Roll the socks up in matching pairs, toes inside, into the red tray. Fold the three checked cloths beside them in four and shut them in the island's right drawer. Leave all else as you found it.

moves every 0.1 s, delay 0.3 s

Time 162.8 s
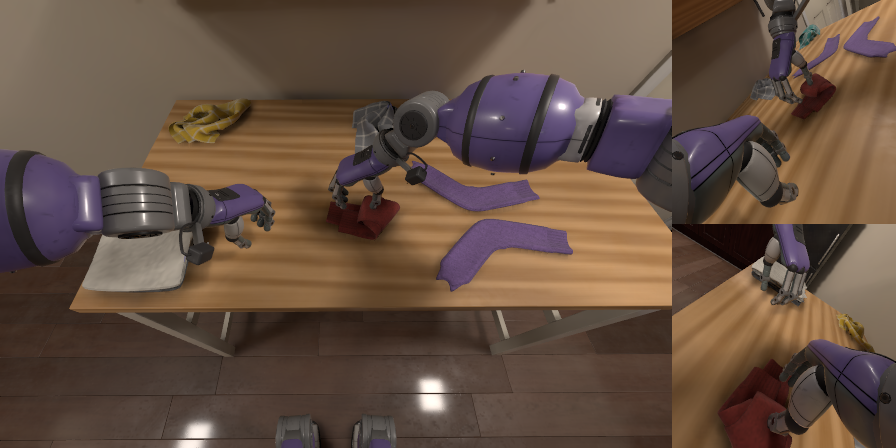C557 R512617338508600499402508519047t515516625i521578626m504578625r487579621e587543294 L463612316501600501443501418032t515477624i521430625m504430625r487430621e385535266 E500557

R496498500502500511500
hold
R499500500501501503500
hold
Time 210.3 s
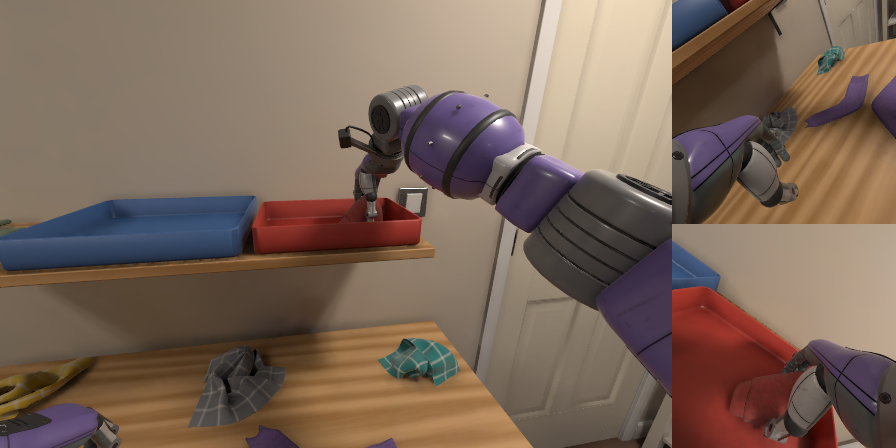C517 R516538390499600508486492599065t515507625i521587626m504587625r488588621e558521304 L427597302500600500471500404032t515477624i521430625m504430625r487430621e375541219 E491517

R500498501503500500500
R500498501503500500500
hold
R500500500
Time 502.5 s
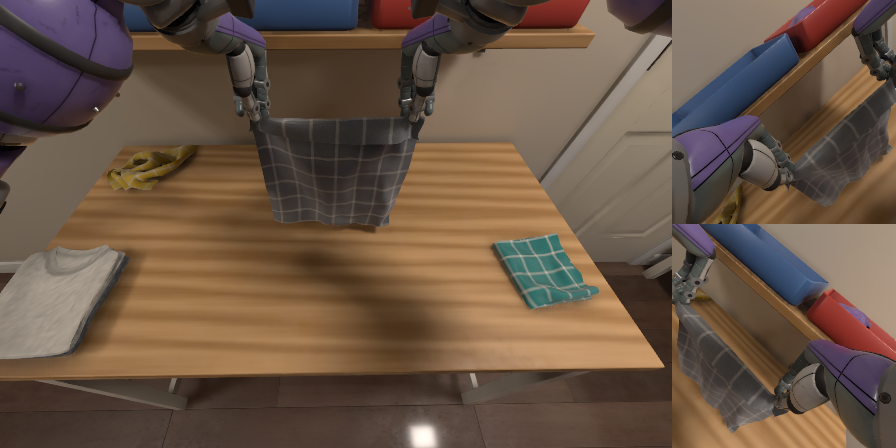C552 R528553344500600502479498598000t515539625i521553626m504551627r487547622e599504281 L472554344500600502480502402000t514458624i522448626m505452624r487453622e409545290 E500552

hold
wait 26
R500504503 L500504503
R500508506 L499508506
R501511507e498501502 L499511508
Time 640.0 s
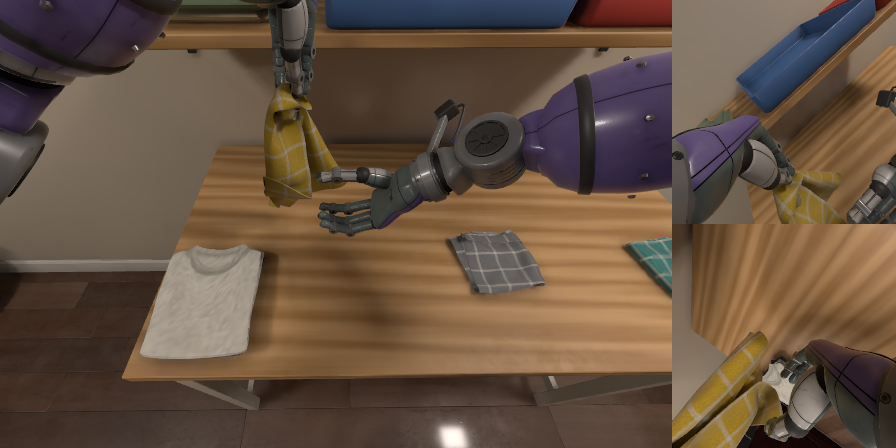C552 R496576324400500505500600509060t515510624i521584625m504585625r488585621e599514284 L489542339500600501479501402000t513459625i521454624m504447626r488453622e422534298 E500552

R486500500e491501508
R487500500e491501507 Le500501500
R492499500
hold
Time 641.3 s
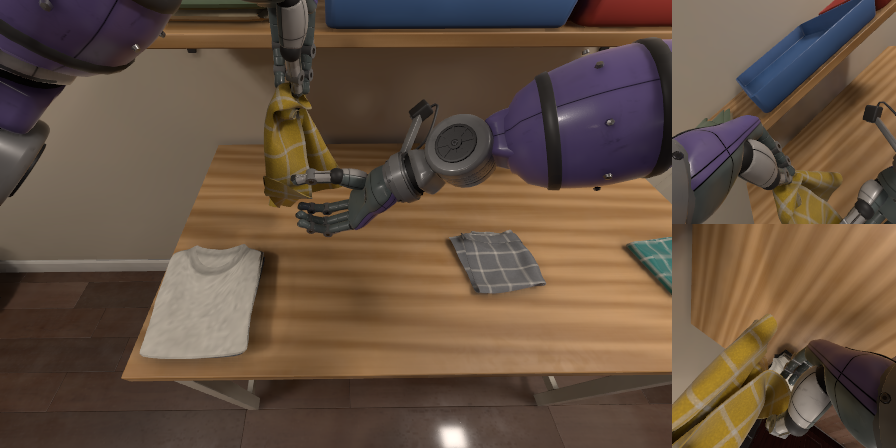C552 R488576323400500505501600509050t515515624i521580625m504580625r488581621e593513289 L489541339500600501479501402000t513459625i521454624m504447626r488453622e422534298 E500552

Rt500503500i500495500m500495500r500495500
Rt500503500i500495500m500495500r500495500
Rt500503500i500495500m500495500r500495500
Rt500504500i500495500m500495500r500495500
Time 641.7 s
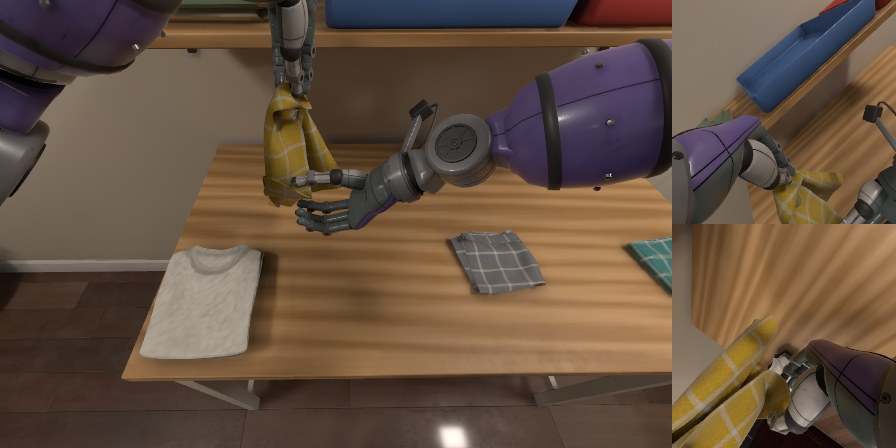C552 R488576323400500505501600509040t515519624i521574625m504574625r488574621e593513289 L489541339500600501479501402000t513459625i521454624m504447626r488453622e422534298 E500552

Rt500504500i500495500m500495500r500495500
Rt500504500i500495500m500495500r500495500
Rt500504500i500495500m500495500r500495500
Rt500504500i500494500m500494500r500495500
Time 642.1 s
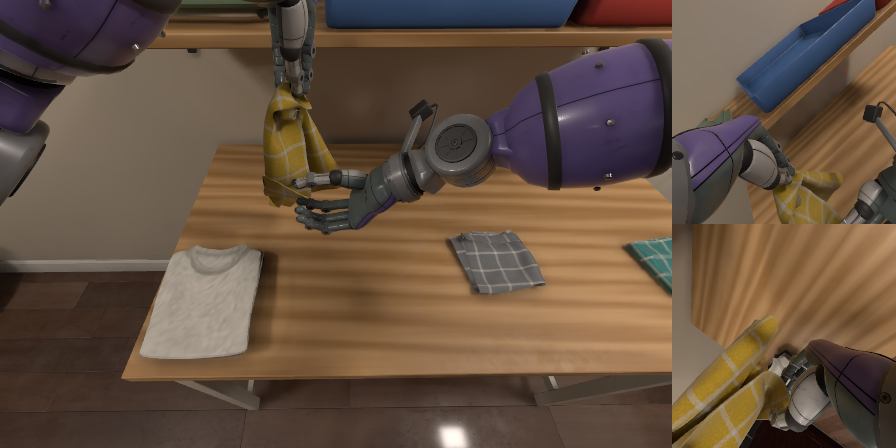C552 R488576323400500505501600509029t515523624i521567626m504567625r488568621e593513289 L489541339500600501479501402000t513459625i521454624m504447626r488453622e422534298 E500552

Rt500504500i500494500m500494500r500495500
Rt500504500i500494500m500494500r500495500
Rt500504500i500494500m500494500r500495500
Rt500505500i500494500m500494500r500495500
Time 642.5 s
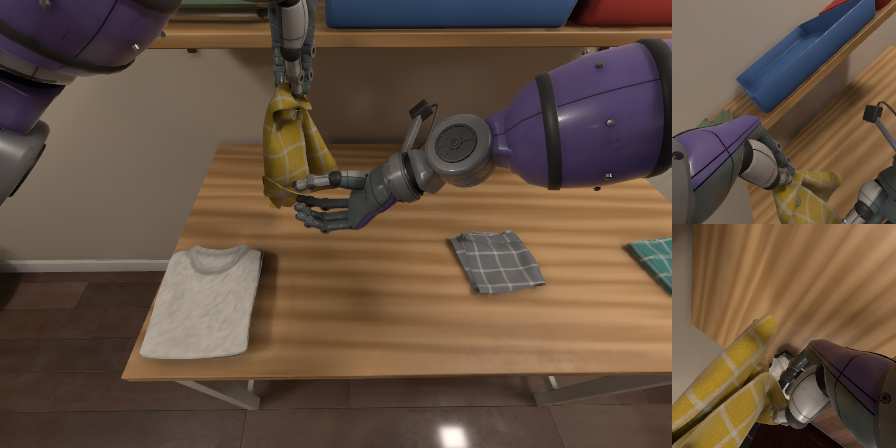C552 R488576323400500505501600509018t515528624i521560626m504560626r488561622e593513289 L489541339500600501479501402000t513459625i521454624m504447626r488453622e422534298 E500552

Rt499505500i500494500m500494500r500495500
Rt499505500i500493499m500494499r500495500
Rt500505500i500493498m500494499r500495500
Rt500505500r500495500
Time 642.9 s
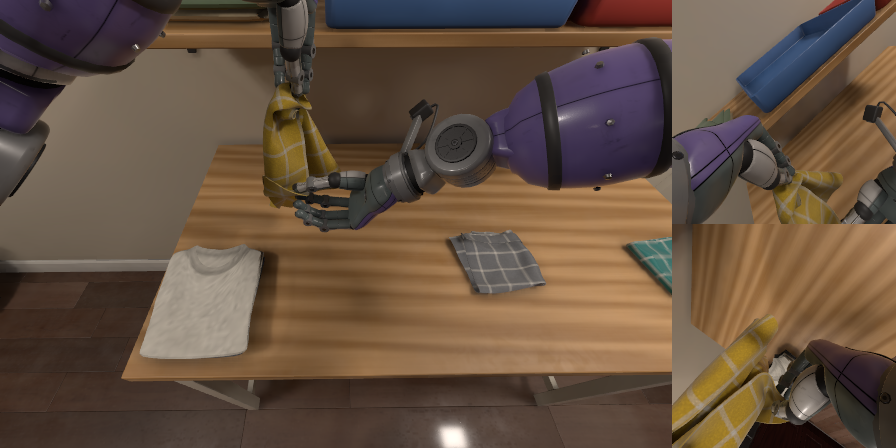C552 R488576323400500505501600509005t515533624i521553626m504553626r488555622e593513289 L489541339500600501479501402000t513459625i521454624m504447626r488453622e422534298 E500552

Rt500506500r500495500
Rt500507499
Rt500507499
Rt502514495i499493497m501496498
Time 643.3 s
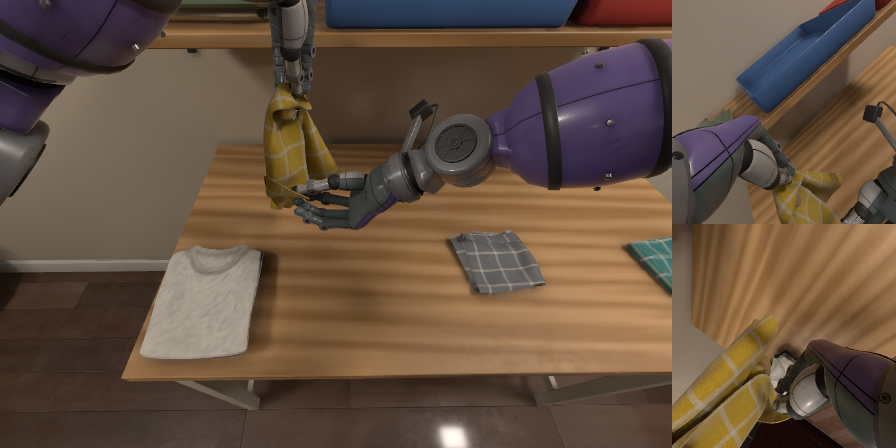C552 R488576323400500505501600509000t514536625i522550625m504548625r488548622e593513289 L489541339500600501479501402000t513459625i521454624m504447626r488453622e422534298 E500552

Rt503524490i498487494m501493496
Rt504531485i497482492m501490495
hold
hold
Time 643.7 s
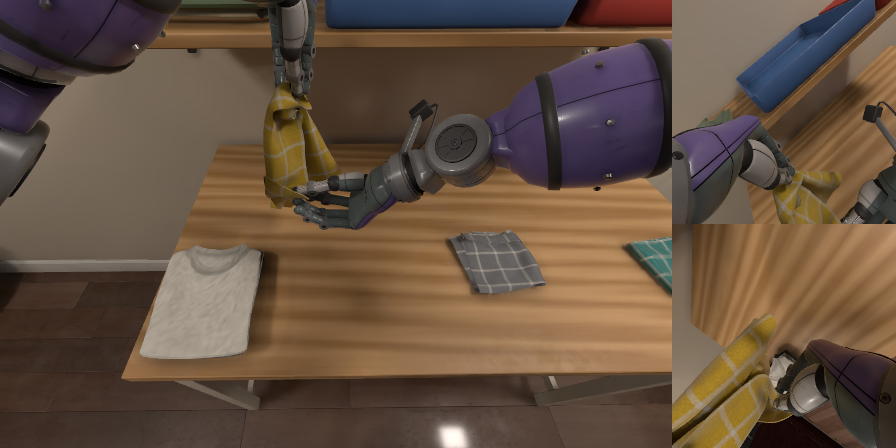C552 R488576323400500505501600509000t515539625i522550625m504548625r488547622e593513289 L489541339500600501479501402000t513459625i521454624m504447626r488453622e422534298 E500552

hold
hold
hold
hold
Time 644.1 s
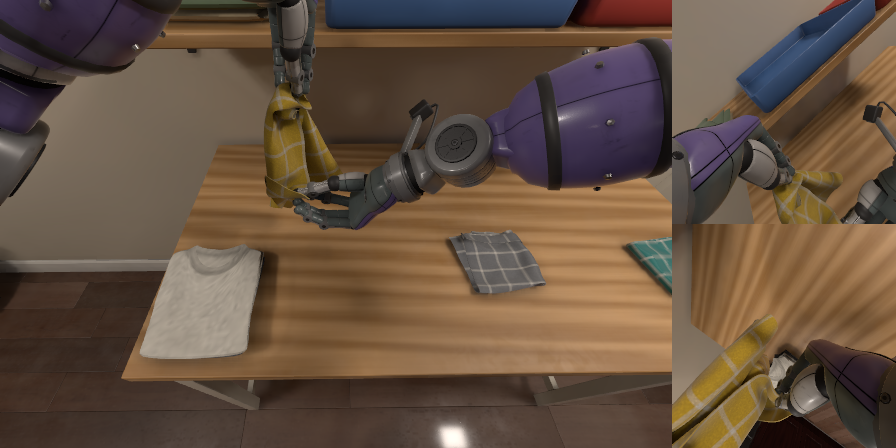C552 R488576323400500505500600509000t514540624i522548625m502547625r488547622e593513289 L489541339500600501479501402000t513459625i521454624m504447626r488453622e422534298 E500552

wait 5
R502499502504496497500 L500501500e496497498
R504499504508492494500e501499499 L499502500e494494497
R505498505510490493500 Le493494497
R505500505510489493500 L499503500500501500500
R504498505511489493500e498500500 L499502500
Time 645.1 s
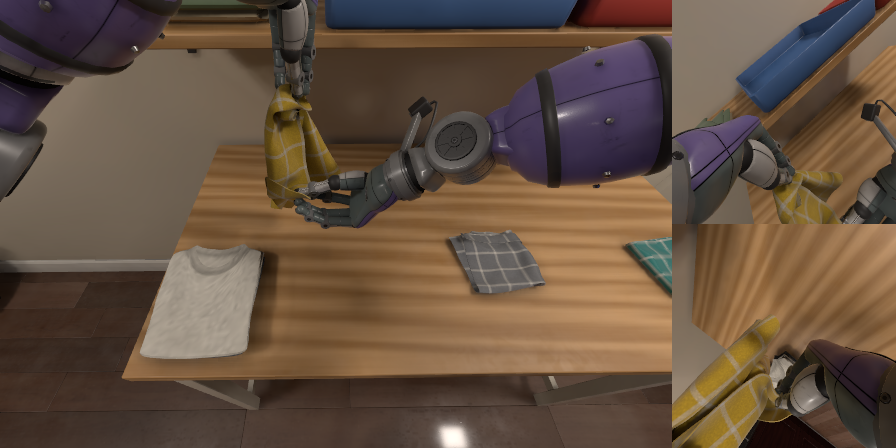C552 R489576324400504499504599515000t513541624i522548625m502547625r488547622e593513289 L489542339500600501479501402000t513459625i521454624m504447626r488453622e421533298 E500552

R504498505510489493500 L498502500500501500500e495499498
R505498505510490493500 L498502500
R504497504510490493500 L499501500500501500500
R504499503510490493500 L499502500
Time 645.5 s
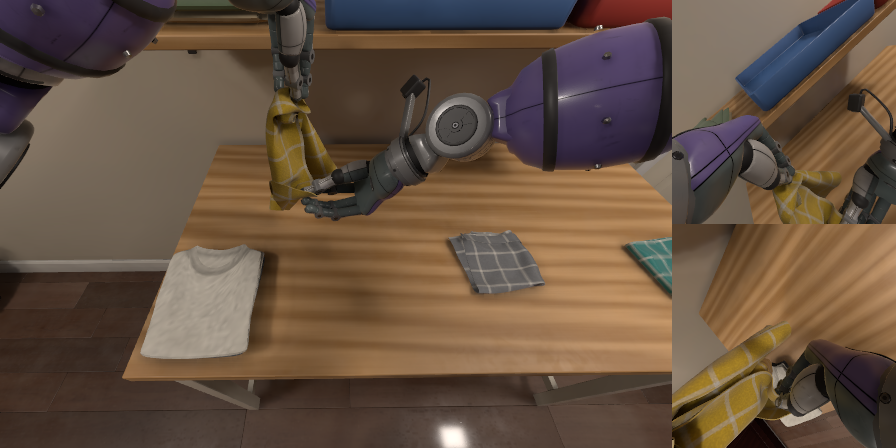C552 R491576325402515485510595530000t513541624i522548625m502547625r488547622e593513289 L488543339500600501478501402000t513459625i521454624m504447626r488453622e420532297 E500552

R504498504510490493500 L499502501500501500500
R504498505510489493500 L499502501
R503497504510489493500 L499502500500501500500
R504496504510489492500t505528487 L498502500
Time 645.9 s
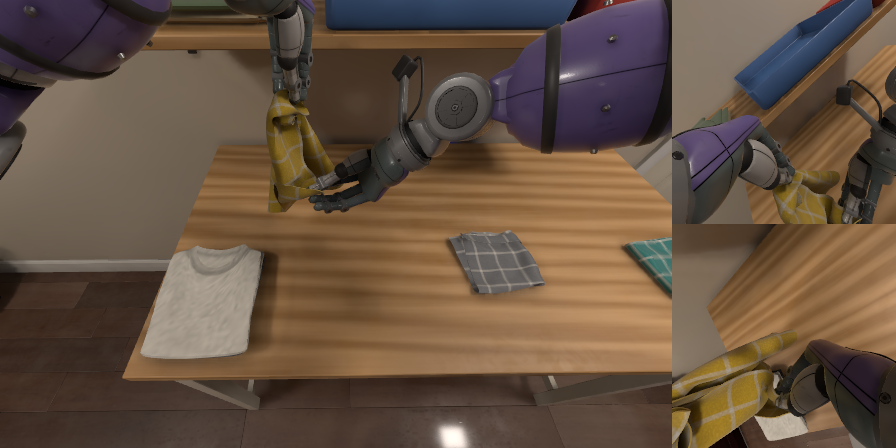C552 R493576327407528474514588545000t513541624i522548625m502547625r488547622e592511289 L488544339500600501477501403000t513459625i521454624m504447626r488453622e419533297 E500552

R506494504510490493500 L498502500500501500500
R506494505511490493500
R507494505511490493500 L499502500500501500500
R506494505510489493500 L499502500
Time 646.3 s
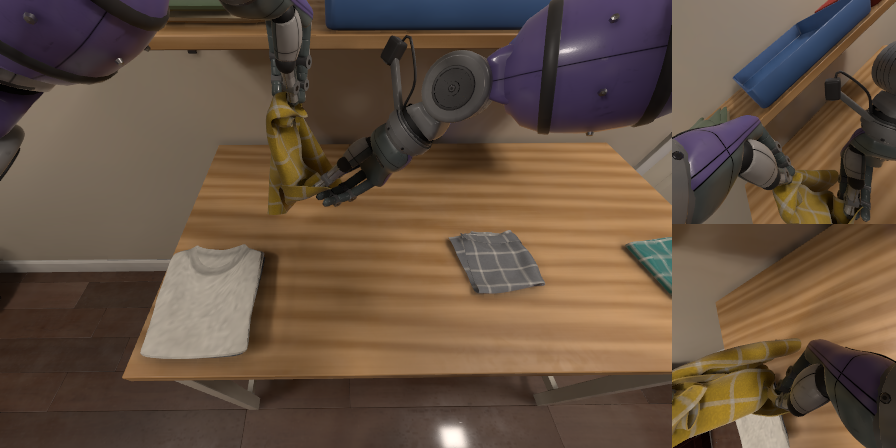C552 R495574328416542466515579560000t513541624i522548625m502547625r488547622e590508289 L487545340500600501476501403000t513459625i521454624m504447626r488453622e418533296 E500552

R506493504510489493500e495489499 L498502501500501500500
R506493504510489492500e496488498 L499502501
R506494504510490493500e497490498 L498502500500501500500
R506494504510490493500 L499502500500502500500
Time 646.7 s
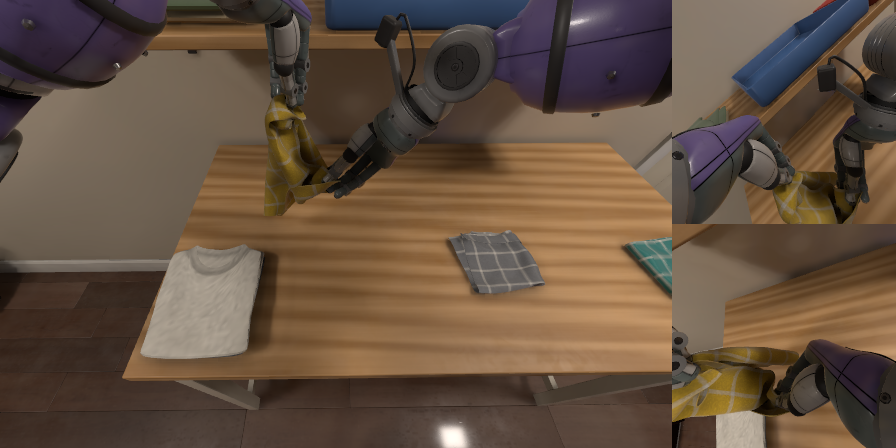C552 R499572330427555461512567573000t513541624i522548625m502547625r488547622e589505289 L487546340500600501474501403000t513459625i521454624m504447626r488453622e417534296 E500552

R506494504510489493500 L499502501
R506493503510489493500 L499502501
R506494503510490493500 L498502500500501500500
R506494504511490492500 L498502500
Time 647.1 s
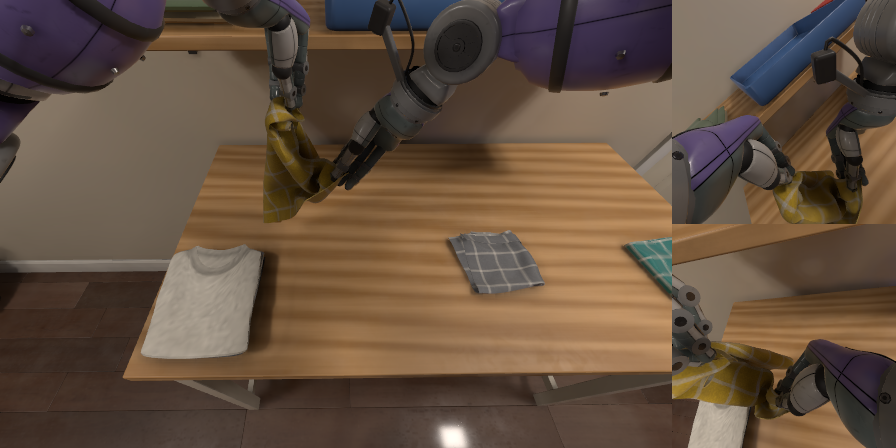C552 R502570332439568460506555583000t513542624i522548625m502547626r488547622e588501288 L486547340500600501472501404000t513459625i521454624m504447626r488453622e416535295 E500552

R505494504511489492500 L498502500500501500500
R506492503510489493500 L499502500500501500500
R507490503510489493500 L500502500
R507489503510490493500e505501497 L500502500500501500500
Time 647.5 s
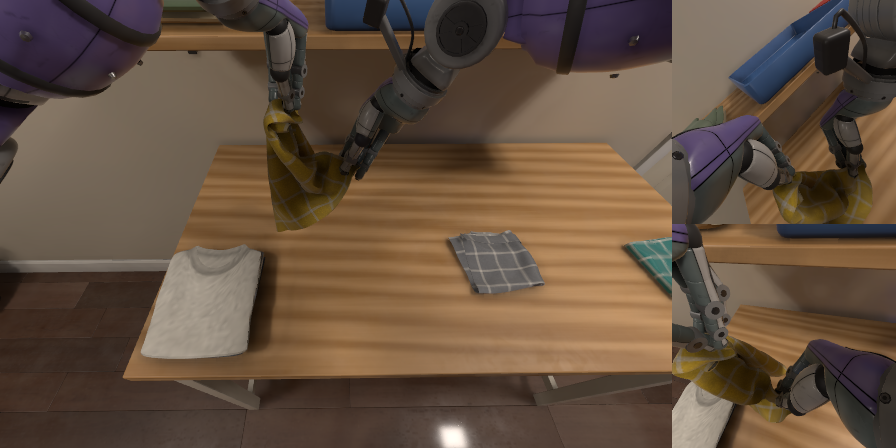C552 R505568334453580463498541591000t513542624i522548625m502547626r488547622e587498287 L485547340500600501471501404000t513459625i521454624m504447626r488453622e415535295 E500552

R506489503510490493500e505501497 L499502500
R507489503510490493500e504496495 L498502500500501500500
R507488503510489493500e501492495 L499502500
R507489503510489493500 L499503500500501500500
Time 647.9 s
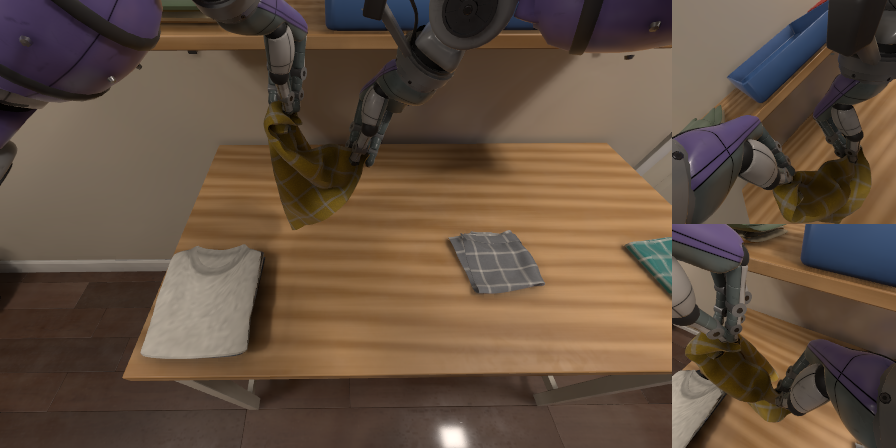C552 R508564335467589469487528595000t513542624i522548625m502547626r488547622e589497285 L485548340500600501470501405000t513459625i521454624m504447626r488453622e415536294 E500552

R507489503510489493500e504498496 L499502501500502500500
R507489503510489493500e506503497 L499502501
R507490503510490493500e507502496 L499502500
R507490503510490493500 L499503500500501500500
